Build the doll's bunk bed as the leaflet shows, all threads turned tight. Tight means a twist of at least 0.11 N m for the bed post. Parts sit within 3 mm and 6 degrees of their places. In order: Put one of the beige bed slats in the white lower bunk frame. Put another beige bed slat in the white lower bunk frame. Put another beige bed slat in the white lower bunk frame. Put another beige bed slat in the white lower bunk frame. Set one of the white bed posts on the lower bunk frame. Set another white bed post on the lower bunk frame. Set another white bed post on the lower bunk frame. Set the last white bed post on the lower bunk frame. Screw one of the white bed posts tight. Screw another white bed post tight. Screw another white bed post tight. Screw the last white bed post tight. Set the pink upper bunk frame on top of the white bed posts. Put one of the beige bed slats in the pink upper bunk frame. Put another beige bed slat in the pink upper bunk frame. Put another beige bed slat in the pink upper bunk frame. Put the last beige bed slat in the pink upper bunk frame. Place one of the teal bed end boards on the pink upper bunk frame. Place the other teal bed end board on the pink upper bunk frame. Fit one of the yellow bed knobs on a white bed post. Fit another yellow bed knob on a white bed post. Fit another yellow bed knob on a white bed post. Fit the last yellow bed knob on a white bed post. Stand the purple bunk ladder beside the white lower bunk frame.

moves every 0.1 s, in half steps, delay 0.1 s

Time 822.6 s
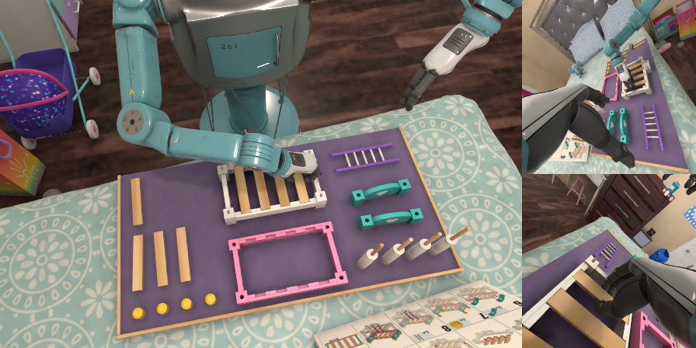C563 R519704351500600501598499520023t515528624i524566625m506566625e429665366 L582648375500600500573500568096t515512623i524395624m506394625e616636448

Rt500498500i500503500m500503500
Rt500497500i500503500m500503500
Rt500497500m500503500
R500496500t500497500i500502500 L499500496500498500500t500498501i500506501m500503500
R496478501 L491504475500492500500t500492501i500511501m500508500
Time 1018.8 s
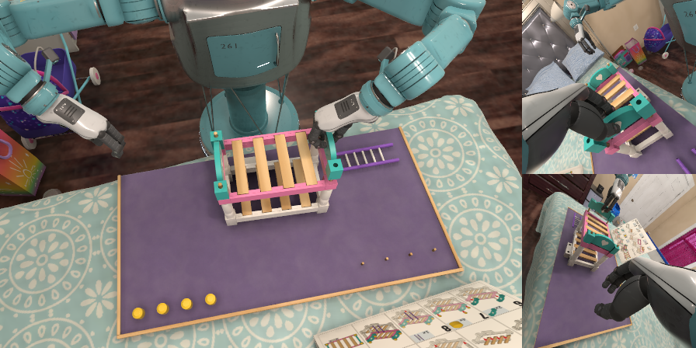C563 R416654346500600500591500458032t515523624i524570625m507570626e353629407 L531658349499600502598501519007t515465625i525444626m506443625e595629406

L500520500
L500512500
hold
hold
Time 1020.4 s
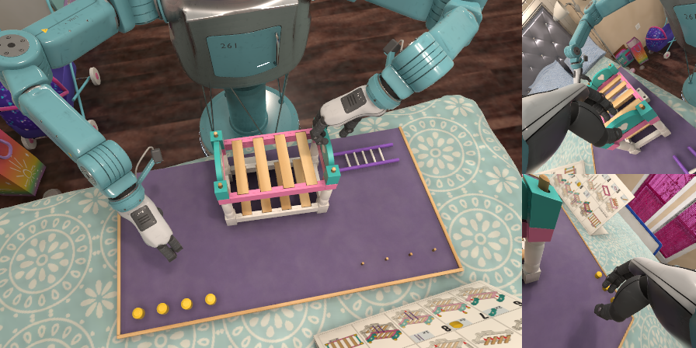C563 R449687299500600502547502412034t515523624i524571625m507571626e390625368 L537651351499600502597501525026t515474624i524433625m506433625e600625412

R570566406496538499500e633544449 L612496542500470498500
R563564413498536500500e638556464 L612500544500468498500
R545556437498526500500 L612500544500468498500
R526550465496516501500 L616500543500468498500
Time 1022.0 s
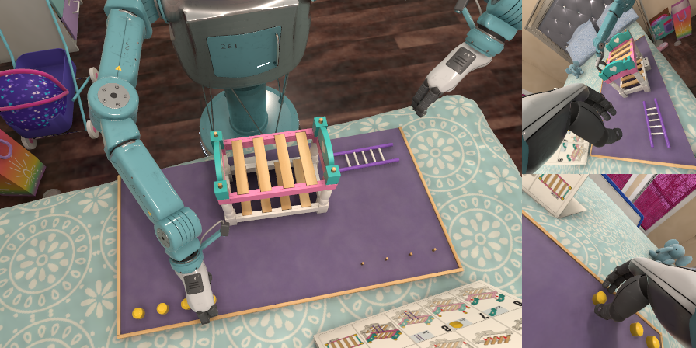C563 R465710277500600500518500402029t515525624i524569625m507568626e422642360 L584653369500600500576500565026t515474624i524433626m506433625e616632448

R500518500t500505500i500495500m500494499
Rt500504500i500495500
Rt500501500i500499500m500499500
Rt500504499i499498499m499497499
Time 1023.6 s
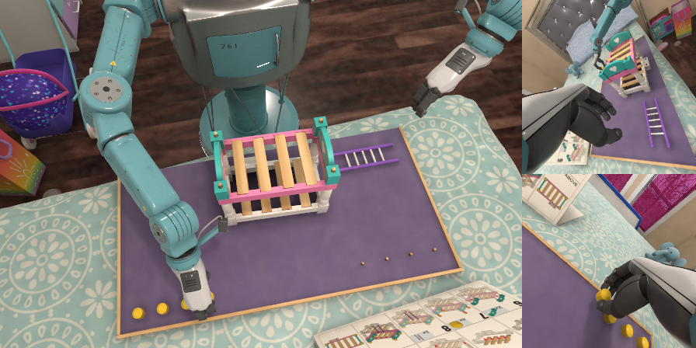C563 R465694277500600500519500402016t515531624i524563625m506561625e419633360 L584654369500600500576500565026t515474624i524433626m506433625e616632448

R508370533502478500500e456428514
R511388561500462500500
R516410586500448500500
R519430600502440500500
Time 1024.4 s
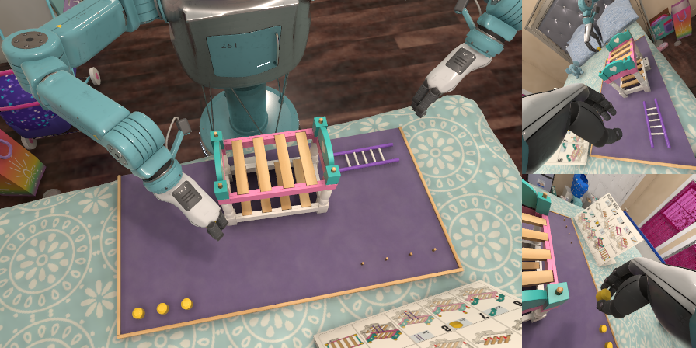C563 R472658312500600499580500440016t515531624i524563625m506561625e394616369 L584654369500600500576500565026t515474624i524433626m506433625e616631448

R516462585502446500500
R513484559502462500500
R508506533502478500500
R503512514
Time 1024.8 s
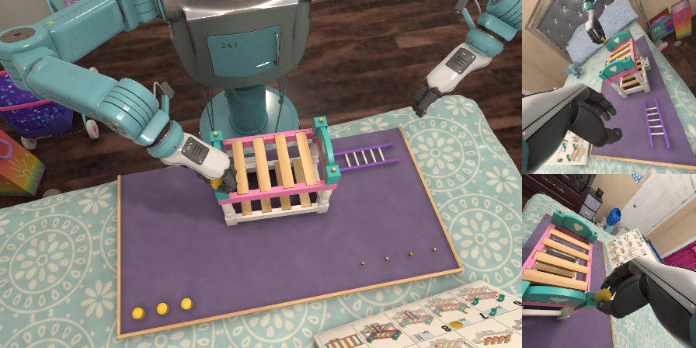C563 R475654325500600499594500465016t515531624i524563625m506561625e392617370 L584654369500600500576500565026t515474624i524433626m506433625e616631448

R501504504502496500500
hold
hold
R500502500
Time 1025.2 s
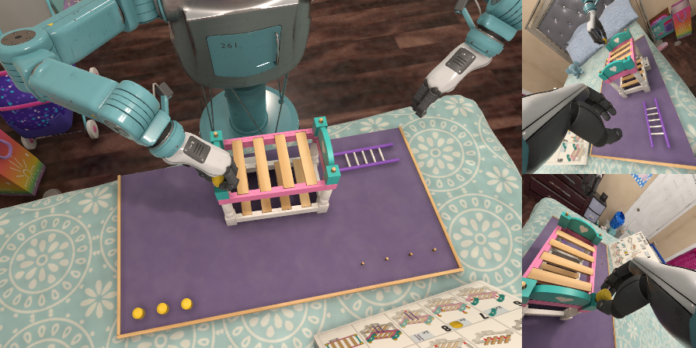C563 R475654326500600500594500467016t515531624i524563625m506561625e392618369 L584654369500600500576500565026t515474624i524433626m506433625e616631448

R502506500
R502510500
R502512500498500500500
R500512500
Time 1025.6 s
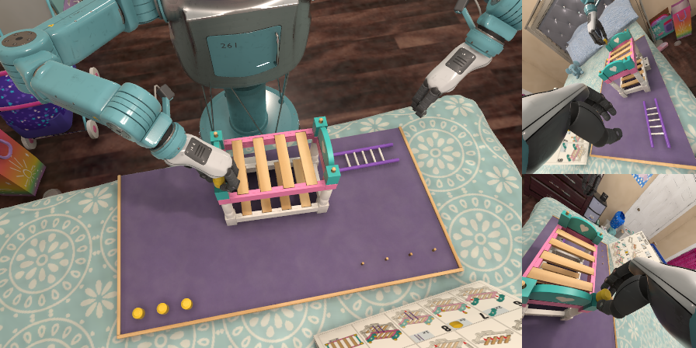C563 R475656326500600500594500467016t515531624i524563625m506561625e392618369 L584654369500600500576500565026t515474624i524433626m506433625e616631448

R500512498
R500512498
R500512500
R500510500
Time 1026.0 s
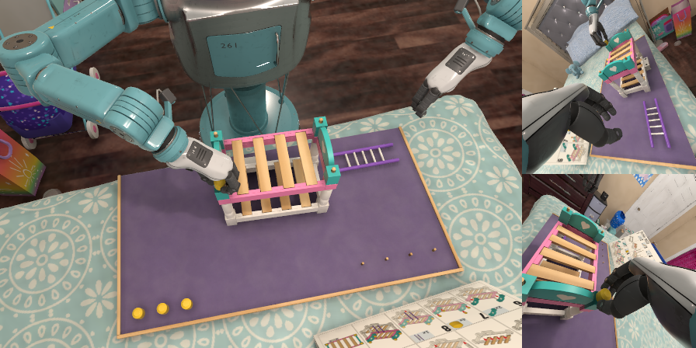C563 R475658325500600499594500467016t515531624i524563625m506560625e391619369 L584654369500600500576500565026t515474624i524433626m506433625e616631448

hold
Rt501507498i499496499
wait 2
Rt501504499i500498499m500498499
Rt500500501i501500500m500499500
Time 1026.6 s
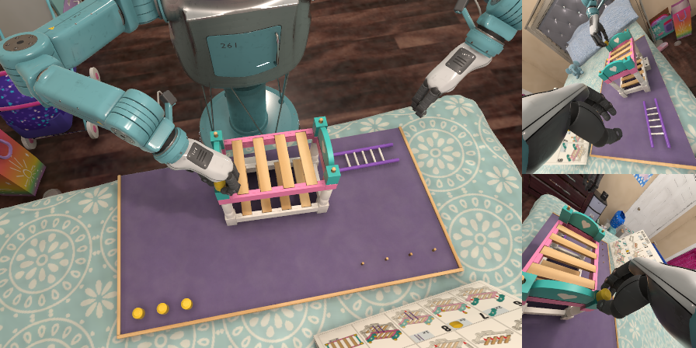C563 R475659325500600499594499467016t515531624i524563625m506560625e391620369 L584654369500600500576500565026t515474624i524433626m506433625e616631448

Rt500499500i500501500m500501500
Rt500499500i500502500m500502500
Rt500498499i500503500m500503500
R500496502t500497500i500503500m500504500e500490502
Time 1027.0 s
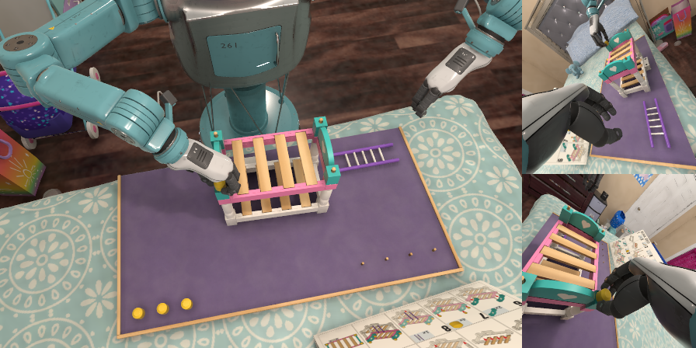C563 R475659325500600499594500467019t515529624i524564625m506562625e391620369 L584654369500600500576500565026t515474624i524433626m506433625e616631448

R500476502t500493500i500506500m500509500
R500460498500502500500t500495500
R493478485500508500500
R486512468500518500500t501499500
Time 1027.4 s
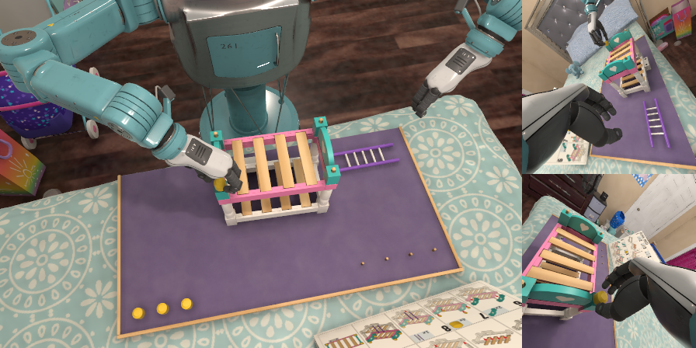C563 R475654325500600499594499466032t514523624i524570625m506570625e392617370 L584654370500600500576500565026t515474624i524433626m506433625e616632448

R476548446500532500500
R466570427500544500500
R462582418500550500500e505518493
R459586412500552500500
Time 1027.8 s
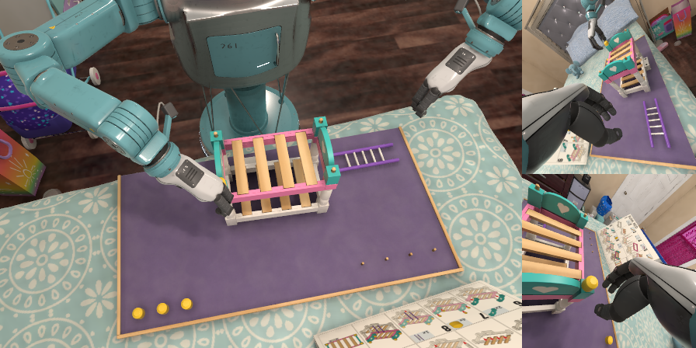C563 R469665313500600500582500443033t515523624i524571625m506571625e392621369 L584654369500600500576500565026t515474624i524433626m506433625e616632448

R459588412500552500500
R459590410500552500500
R459588410498554500500
R461588412498554500500
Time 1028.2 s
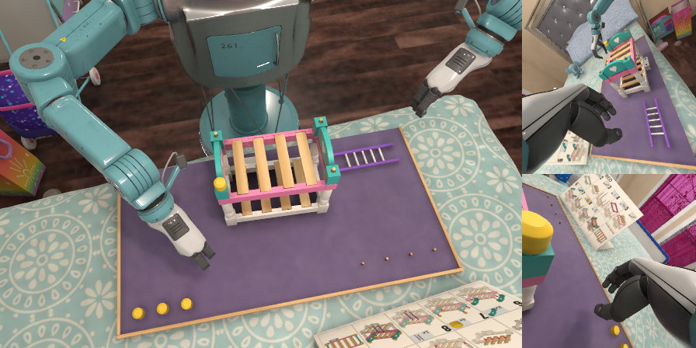C563 R460684294500600501555501416033t515523624i524571625m506571625e398628365 L584654369500600500576500565026t515474624i524433626m506433625e616631448

R461586414498550500500e563542478
R465580421498546500500
R476566446498532500500
R489550474498516500500
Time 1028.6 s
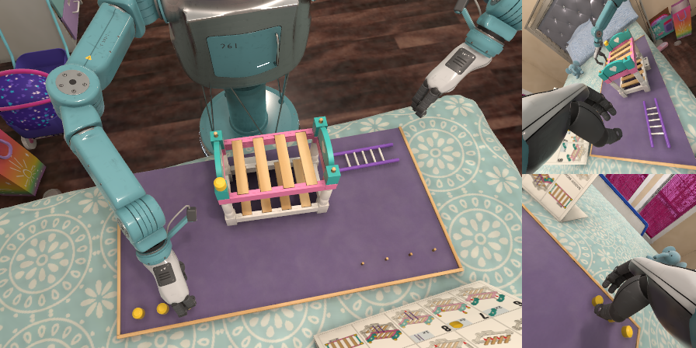C563 R452701277500600501523501403033t515523624i524571625m506571625e411638361 L584654369500600500576500565026t515474624i524433626m506433625e616632448

R496528491498506500500
R499510496
hold
hold
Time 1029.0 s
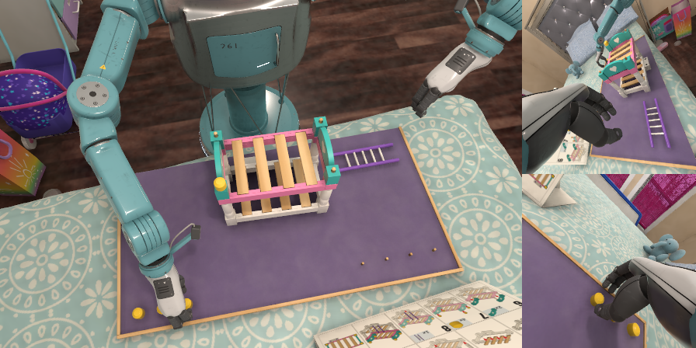C563 R451706275500600500519500402033t515523624i524571625m506571625e413640361 L584654369500600500576500565026t515474624i524433626m506433625e616632448

R500512500
R500526498t500503500i500499500m500498500
R500532500t500505500i500493500m500496500
R500528500t500505500i500492500
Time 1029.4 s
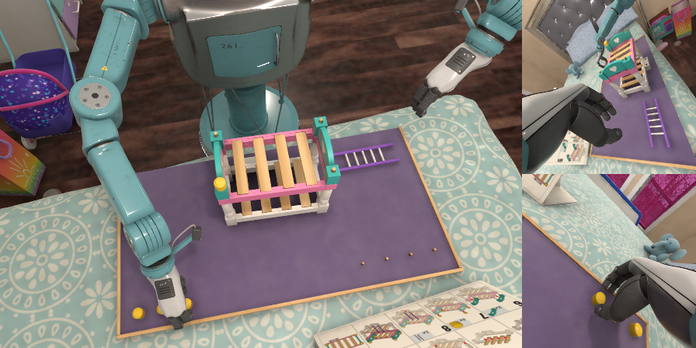C563 R451710275500600500519500402031t515524624i524570625m506570625e414643361 L584654369500600500576500565026t515474624i524433626m506433625e616632448

R500516500t500504500i499496500m500496500
Rt500504500i499497500m500496500
Rt500504500m500496500
Rt500501500i500500501m501500500
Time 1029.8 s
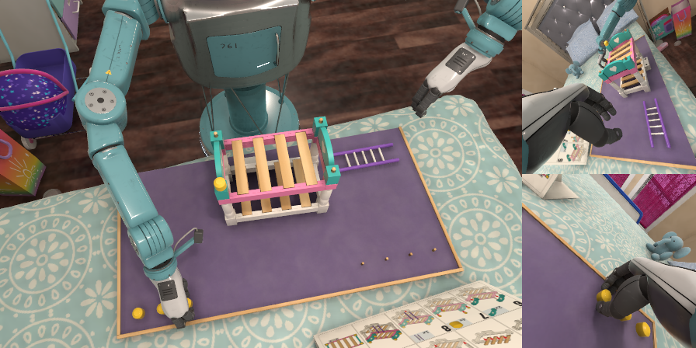C563 R451713275500600500519500402020t515529624i524564625m506565625e415645361 L584654369500600500576500565026t515474624i524433626m506433625e616632448

Rt500505499i500498500m500499500
Rt500507498i500497499m500498499
Rt500506498m500497499
Rt500506499i500496499m500495499
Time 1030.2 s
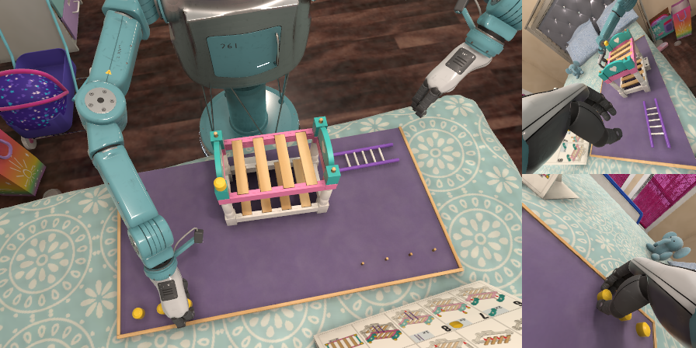C563 R451713275500600500519500402017t515532624i524563625m506565625e415645361 L584654369500600500576500565026t515474624i524433626m506433625e616632448

hold
hold
R500476500t501507498
R500446500
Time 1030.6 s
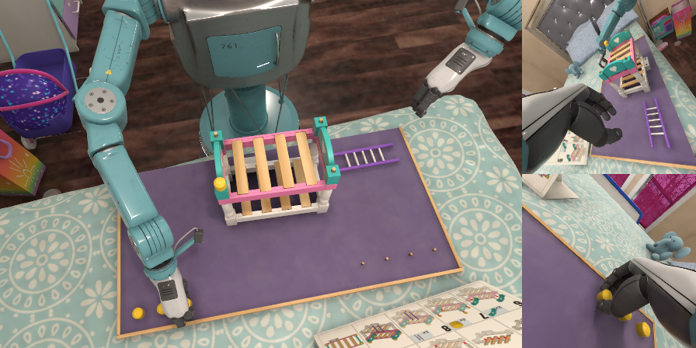C563 R451712275500600500519500402017t515531624i524562625m506564625e414644361 L584654369500600500576500565026t515474624i524433626m506433625e616632448

R500410500e484444499
R500386500
R500370500
R500366500
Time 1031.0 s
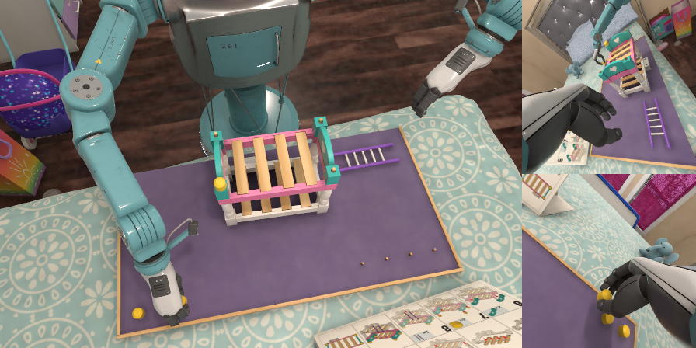C563 R451692275500600500519500402016t516531624i524562625m506564625e410631361 L584654369500600500576500565026t515474624i524433626m506433625e616631448

R501362504500498500500
R503366514500494502500e500434512
R510384545500478502500e471434520
R519408578500462500500
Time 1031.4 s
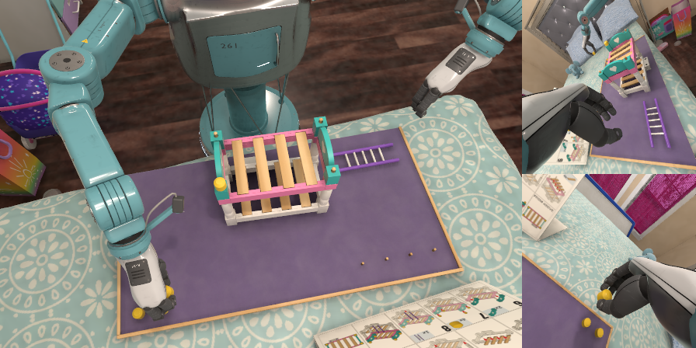C563 R452663277500600500522500403016t516531624i524562625m506564625e408617364 L584654369500600500576500565026t515474624i524433626m506433625e616631448

R522444604502450500500
R526474617502442500500
R528494627502438500500m500495498e424502530
R529498633502434500500e436506528
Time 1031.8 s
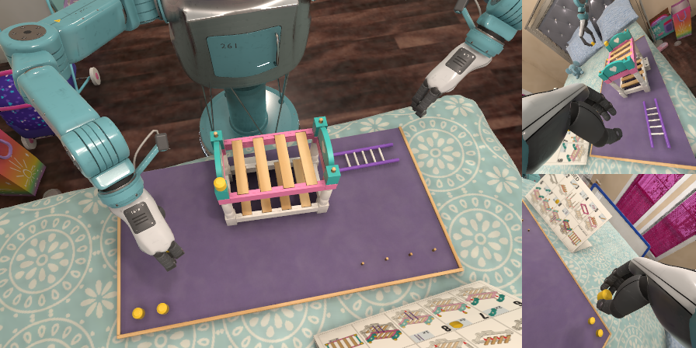C563 R457652299499600499557500418016t516531624i524562625m506564625e391614371 L584654369500600500576500565026t515474624i524433626m506433625e616632448

R531498635502432500500e450510524
R531500635502434500500e459514520
R531500635502434500500e468512516
R531500635504434499500e481508510
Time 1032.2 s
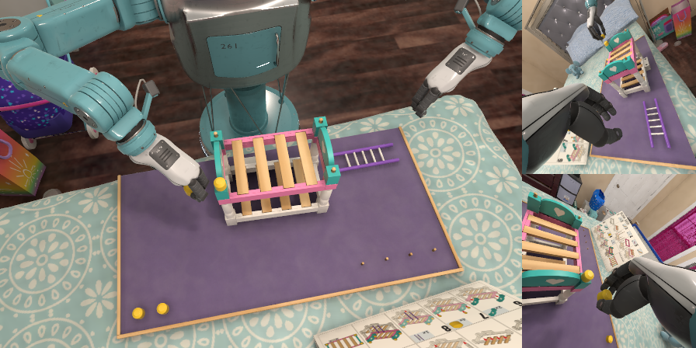C563 R464652328499600499589500454016t516531624i524562625m507563625e381616376 L584654369500600500576500565026t515474624i524433626m506433625e616632448

R528500625504438499500
R525502609504444499500
R519512578502460500500
R510522545502478500500
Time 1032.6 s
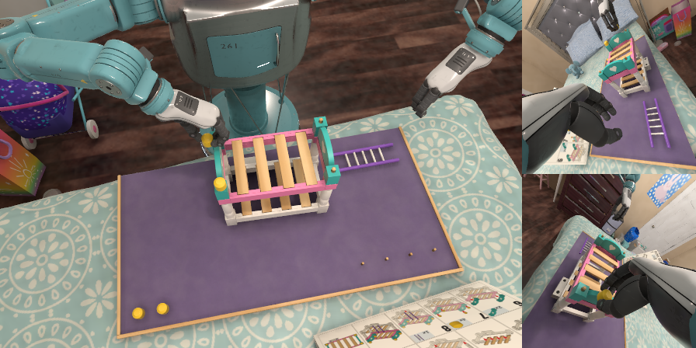C563 R469652353500600499600500495016t516531624i524562625m507563625e380618376 L584654369500600500576500565026t515474624i524433626m506433625e616632448

R506518519
hold
R502502500502498500500
R500500500
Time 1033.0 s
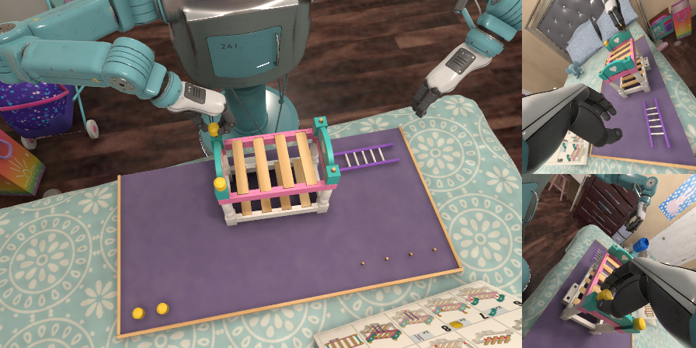C563 R470654356500600500600500501016t516531624i524562625m507563625e380619376 L584654369500600500576500565026t515474624i524433626m506433625e616632448

hold
hold
R500506502497502496500
R498510502495502493500
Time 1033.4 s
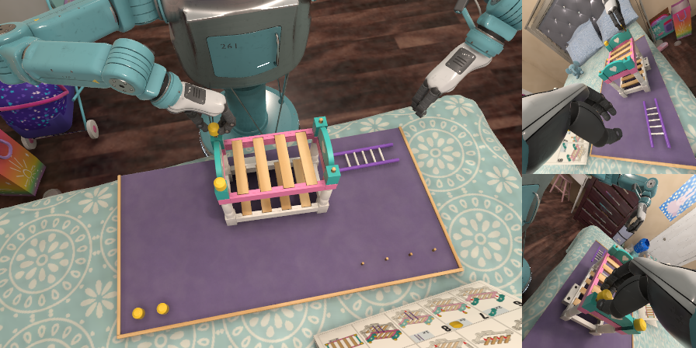C563 R471654356500600500600500501016t516531624i524562625m507563625e379619376 L584654369500600500576500565026t515474624i524433626m506433625e616632448

R498512502495500493500
R500510502
R500512500
R500512500t502507498
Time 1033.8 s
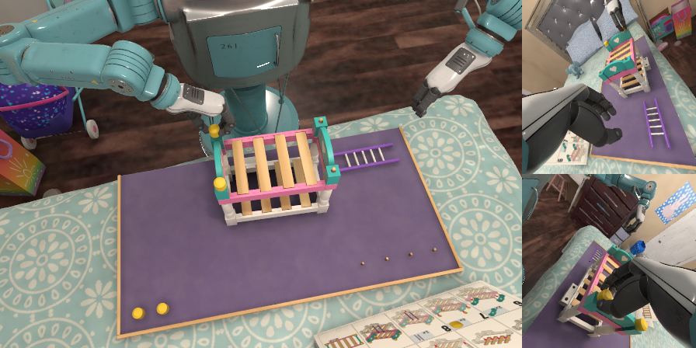C563 R471657357504600497600496501016t516531624i524562625m507563625e377621377 L584654369500600500576500565026t515474624i524433626m506433625e616632448

R500512500
hold
hold
hold
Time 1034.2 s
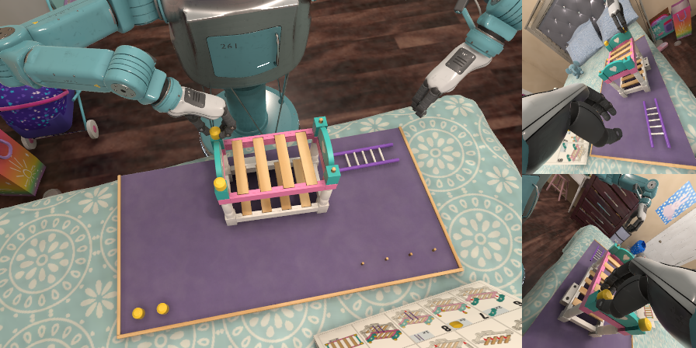C563 R471659357504600497600496501016t517531624i524562625m507563625e377622377 L584654369500600500576500565026t515474624i524433626m506433625e616632448

Rt500504499i499498500m500498499
Rt499500500i500499500m500499500
Rt500499500i500501500m500501500
Rt500498500i500502500m500502500
Rt500498500i500503500m500503500
